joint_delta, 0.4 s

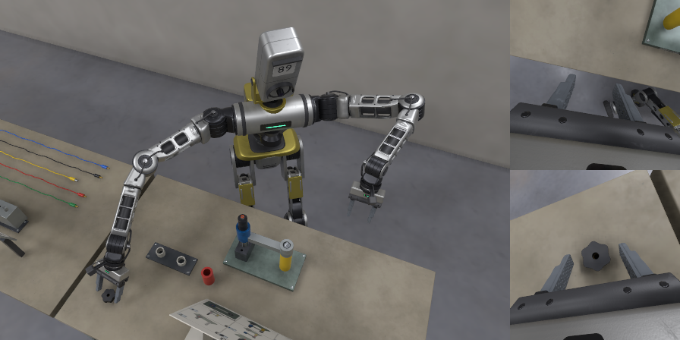R joints 87 65 -120 47 -85 33 29, 520 -682 33, 44 -37 -82, -64 -77 0, 76. L joints 124 61 -123 115 -83 62 17, 453 237 173, 29 -19 -94, -54 -84 0, 62. Torso joints 376. Base. Camera 1097 -229 1367, -61 9 -79, 17 99 -2

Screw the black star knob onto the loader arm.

R472488507479519484488478 B500500500
